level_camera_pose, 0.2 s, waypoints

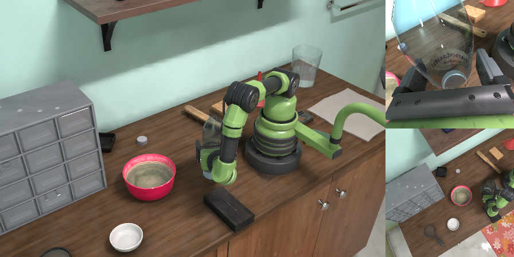R 61 751 964, -10 26 96, 100 0 10, 84. Camera 865, 0 58 81, 100 0 0
R515688491490526596600500510084

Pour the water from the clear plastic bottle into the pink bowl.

R515688492490526596599500510084
